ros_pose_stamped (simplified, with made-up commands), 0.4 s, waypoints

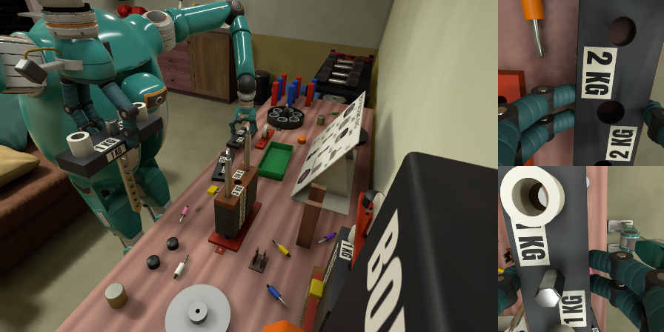R 319 -294 395, 0 -2 -100, -100 0 0, 50, tips 0 -55 145, 12 12 145, -12 12 145. L 308 371 31, 1 1 -100, -100 1 -1, 49, tips 0 57 144, 12 -10 145, -12 -10 144. Base. Camera 675 -569 623, -28 75 -60, 93 37 4
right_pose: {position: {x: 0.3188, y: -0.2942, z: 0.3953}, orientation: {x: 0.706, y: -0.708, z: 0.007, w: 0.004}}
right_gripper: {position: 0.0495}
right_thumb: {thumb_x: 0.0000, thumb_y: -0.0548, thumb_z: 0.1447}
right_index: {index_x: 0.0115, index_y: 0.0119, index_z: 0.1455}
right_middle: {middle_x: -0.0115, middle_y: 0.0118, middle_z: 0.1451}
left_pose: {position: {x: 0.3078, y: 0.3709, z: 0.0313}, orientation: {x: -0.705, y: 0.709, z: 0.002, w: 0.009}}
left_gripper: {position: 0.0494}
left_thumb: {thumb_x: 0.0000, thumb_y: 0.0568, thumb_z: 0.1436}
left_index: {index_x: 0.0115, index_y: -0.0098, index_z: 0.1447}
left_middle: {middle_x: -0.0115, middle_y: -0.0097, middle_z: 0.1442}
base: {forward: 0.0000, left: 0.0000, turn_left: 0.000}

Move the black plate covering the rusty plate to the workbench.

right_pose: {position: {x: 0.3179, y: -0.2942, z: 0.4005}, orientation: {x: 0.706, y: -0.708, z: 0.011, w: 0.000}}
right_gripper: {position: 0.0348}
right_thumb: {thumb_x: 0.0000, thumb_y: -0.0216, thumb_z: 0.1422}
right_index: {index_x: 0.0115, index_y: -0.0104, index_z: 0.1336}
right_middle: {middle_x: -0.0115, middle_y: -0.0104, middle_z: 0.1332}
left_pose: {position: {x: 0.3070, y: 0.3713, z: 0.0177}, orientation: {x: -0.705, y: 0.709, z: 0.003, w: 0.008}}
left_gripper: {position: 0.0348}
left_thumb: {thumb_x: 0.0000, thumb_y: 0.0239, thumb_z: 0.1413}
left_index: {index_x: 0.0115, index_y: 0.0110, index_z: 0.1336}
left_middle: {middle_x: -0.0115, middle_y: 0.0111, middle_z: 0.1329}
base: {forward: -0.0001, left: 0.0001, turn_left: 0.000}
